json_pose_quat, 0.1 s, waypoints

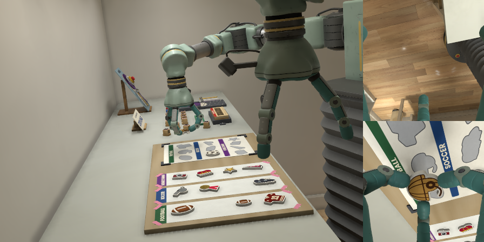R 471 -471 896, 0 1 -100, -37 93 1, 39, tips 0 -27 132, 24 14 132, -24 14 132. L 530 273 1057, 0 0 -100, 0 -100 0, 142, tips 0 82 147, 71 -41 147, -71 -41 147. Base. Camera 893 867 1251, -29 -93 -22, -94 32 -11
{"right": {"position": [0.471, -0.471, 0.896], "rotation": [0.000, 0.190, -0.982, -0.004], "gripper": 0.039, "thumb": [0.000, -0.027, 0.132], "index": [0.024, 0.014, 0.132], "middle": [-0.024, 0.014, 0.132]}, "left": {"position": [0.530, 0.273, 1.057], "rotation": [0.000, -1.000, 0.000, 0.001], "gripper": 0.142, "thumb": [0.000, 0.082, 0.147], "index": [0.071, -0.041, 0.147], "middle": [-0.071, -0.041, 0.147]}, "base": [0.000, 0.000, 0.000]}

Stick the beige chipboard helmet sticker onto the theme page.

{"right": {"position": [0.471, -0.472, 0.890], "rotation": [0.001, 0.188, -0.982, -0.002], "gripper": 0.024, "thumb": [0.000, -0.022, 0.130], "index": [0.016, 0.009, 0.128], "middle": [-0.017, 0.010, 0.129]}, "left": {"rotation": [0.000, -1.000, 0.000, 0.000]}}
